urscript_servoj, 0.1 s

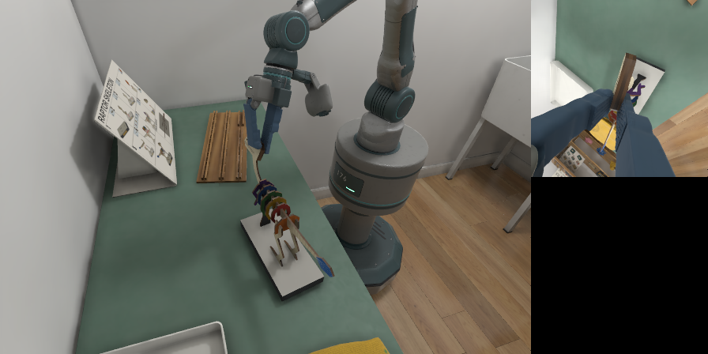R joints -1 10 101 19 45 -95, 610 70 245, 41 24 -88, -91 14 -39, 11. Torso joints 41. Camera 923 532 649, -43 -61 -66, -82 57 0
servoj([-0.0184, 0.1760, 1.7557, 0.3396, 0.7919, -1.6555])
rq_move(224)
set_torso([0.041])

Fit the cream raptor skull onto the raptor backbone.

servoj([-0.0125, 0.1983, 1.7140, 0.3353, 0.8543, -1.6386])
rq_move(255)
